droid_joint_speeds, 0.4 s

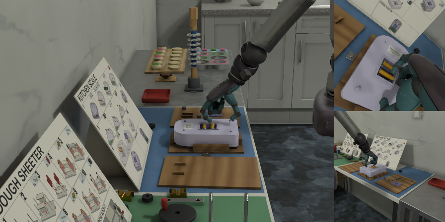R joints -65 26 -50 129 -90 -14 105, 428 142 74, -8 -2 -100, 97 22 -9, 37, tips 15 11 112, 15 82 114, 6 44 74, -10 40 65, -22 40 59. Torso joints 637. Base. Camera 60 1636 641, 33 -89 -33, -94 -34 -2

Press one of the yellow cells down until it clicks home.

[-0.01, -0.03, -0.01, 0.02, -0.10, -0.02, 0.02, 0.62, 0.000, 0.000, 0.000, 0.000, 0.000, 0.000, 0.000, 0.000, 0.000, 0.000, 0.000, 0.000, 0.000, -0.002, 0.001, 0.000, 0.000, 0.000, 0.000]
